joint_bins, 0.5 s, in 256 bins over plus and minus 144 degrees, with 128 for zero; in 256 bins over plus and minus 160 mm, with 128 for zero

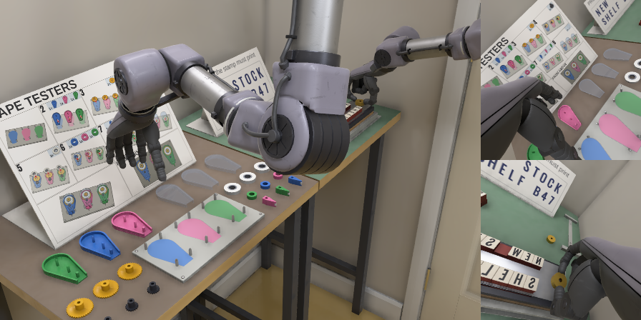R joints -19 18 89 10 -34 13, 345 -397 45, -1 1 -100, 99 -15 -2, 11, tips 15 27 108, 22 63 109, 5 44 70, -11 40 62, -27 38 57. L joints -20 22 118 23 -70 -2, 338 334 167, -19 1 -98, -96 21 19, 96, tips 15 12 123, 26 -105 124, 5 -106 125, -16 -106 122, -40 -102 103. Torso joints 684. Base. Camera -419 839 708, 61 -60 -51, -71 -70 -2

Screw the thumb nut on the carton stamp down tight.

135 119 122 101 104 181 0 128 129 128 128 127 128 128 129 125 128 129 126 128 129 126 128 128 128 128 128 128 255 128 128 128 128 128 128 128 128 128 128 128 128 128 128 128 128 128 128 128
